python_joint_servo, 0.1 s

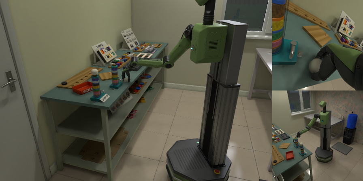R joints 19 31 75 -74 54, 540 -479 18, 0 0 -100, 51 -86 0, 50, tips 15 14 124, 25 79 125, 5 79 125, -10 43 56. Torso joints 727. Base. Camera 715 1330 741, -13 -90 -42, -99 15 -2
arm.servo_j([0.339, 0.543, 1.315, -1.294, 0.946])
arm.gripper.move(0.050)
arm.move_thumb(0.015, 0.014, 0.124)
arm.move_index(0.025, 0.079, 0.125)
arm.move_middle(0.005, 0.079, 0.125)
arm.move_ring(-0.010, 0.043, 0.056)
torso.move(0.727)
base.move(0.000, 0.000, 0.000)

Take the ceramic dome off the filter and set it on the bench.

arm.servo_j([0.346, 0.550, 1.340, -1.331, 0.953])
arm.gripper.move(0.063)
arm.move_thumb(0.015, 0.008, 0.124)
arm.move_index(0.025, 0.085, 0.125)
arm.move_middle(0.006, 0.086, 0.125)
arm.move_ring(-0.010, 0.041, 0.062)
